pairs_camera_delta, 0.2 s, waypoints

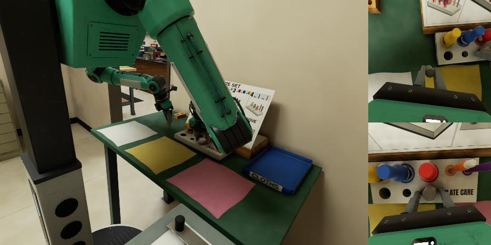R 93 87 999, 10 83 55, 81 26 -52, 52. L -82 -18 1083, 24 81 53, 51 36 -78, 21. Base. Camera 507, 6 -92 -38

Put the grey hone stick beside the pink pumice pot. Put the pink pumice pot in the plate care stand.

R: position x=-2 y=-13 z=-9 | L: position x=+0 y=+0 z=+0 grip=-5 | base forward=+0 left=+0 turn_left=+0.0
